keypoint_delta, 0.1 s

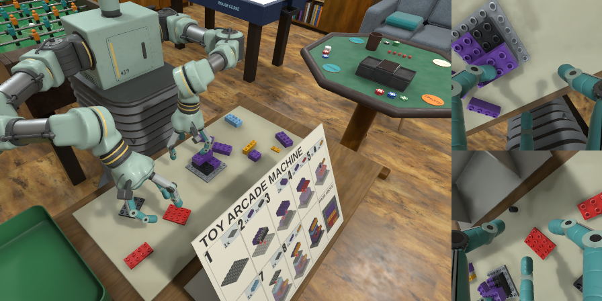R -118 540 373, 55 82 -17, -78 58 24, 63, tips 0 -39 147, 34 20 147, -34 20 147. L -96 581 613, -10 100 1, -63 -5 -77, 87, tips 0 52 147, 44 -26 146, -44 -26 147. Base. Camera 656, 3 69 72, 100 -5 0

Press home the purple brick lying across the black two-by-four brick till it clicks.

R500500500503497499496503501t500500500i500500500m500500500 L494523501496499498502500505t500500500i501499501m500500500 B500500500
